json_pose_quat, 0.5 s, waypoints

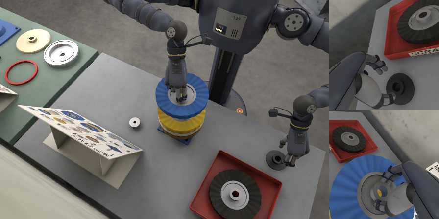R 477 -32 261, -3 7 -100, 91 42 0, 37, tips 15 20 125, 23 72 125, 6 72 125, -10 43 56, -22 42 51. L 443 404 83, 0 -1 -100, -90 -43 0, 50, tips 15 -15 124, 23 -79 125, 6 -79 125, -10 -40 66, -22 -39 60. Base. Camera 948 176 994, -44 -27 -86, -48 88 -3
{"right": {"position": [0.477, -0.032, 0.261], "rotation": [0.032, -0.537, -0.842, -0.020], "gripper": 0.037, "thumb": [0.015, 0.020, 0.125], "index": [0.023, 0.072, 0.125], "middle": [0.006, 0.072, 0.125], "ring": [-0.010, 0.043, 0.056], "little": [-0.022, 0.042, 0.051]}, "left": {"position": [0.443, 0.404, 0.083], "rotation": [0.002, 0.845, -0.535, 0.002], "gripper": 0.050, "thumb": [0.015, -0.015, 0.124], "index": [0.023, -0.079, 0.125], "middle": [0.006, -0.079, 0.125], "ring": [-0.010, -0.040, 0.066], "little": [-0.022, -0.039, 0.060]}, "base": [0.000, 0.000, 0.000]}

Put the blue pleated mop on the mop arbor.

{"right": {"position": [0.476, -0.030, 0.227], "rotation": [0.032, -0.533, -0.845, -0.022], "gripper": 0.022, "thumb": [0.018, 0.053, 0.113], "index": [0.022, 0.055, 0.121], "middle": [0.005, 0.055, 0.119], "little": [-0.021, 0.041, 0.052]}, "left": {"position": [0.441, 0.406, 0.060], "rotation": [0.001, 0.849, -0.529, -0.003], "index": [0.024, -0.079, 0.125], "middle": [0.006, -0.080, 0.125], "little": [-0.021, -0.039, 0.060]}}
